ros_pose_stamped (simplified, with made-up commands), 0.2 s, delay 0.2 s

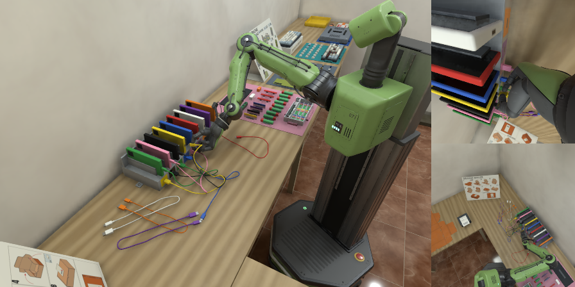R 532 -365 87, 100 2 2, 2 0 -100, 2, tips 18 33 107, 18 56 109, 7 45 62, -10 43 55. Base. Camera 895 421 789, -40 -66 -63, -84 54 -2
pose: {position: {x: 0.5317, y: -0.3649, z: 0.0866}, orientation: {x: -0.499, y: 0.492, z: -0.499, w: 0.510}}
gripper: {position: 0.0022}
thumb: {thumb_x: 0.0181, thumb_y: 0.0335, thumb_z: 0.1067}
index: {index_x: 0.0185, index_y: 0.0560, index_z: 0.1085}
middle: {middle_x: 0.0066, middle_y: 0.0453, middle_z: 0.0621}
ring: {ring_x: -0.0101, ring_y: 0.0431, ring_z: 0.0552}
base: {forward: 0.0000, left: 0.0000, turn_left: 0.000}

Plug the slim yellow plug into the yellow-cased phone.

pose: {position: {x: 0.5377, y: -0.3721, z: 0.0878}, orientation: {x: -0.463, y: 0.526, z: -0.493, w: 0.516}}
gripper: {position: 0.0006}
thumb: {thumb_x: 0.0182, thumb_y: 0.0393, thumb_z: 0.1036}
index: {index_x: 0.0201, index_y: 0.0483, index_z: 0.1038}
middle: {middle_x: 0.0066, middle_y: 0.0454, middle_z: 0.0620}
ring: {ring_x: -0.0101, ring_y: 0.0431, ring_z: 0.0556}
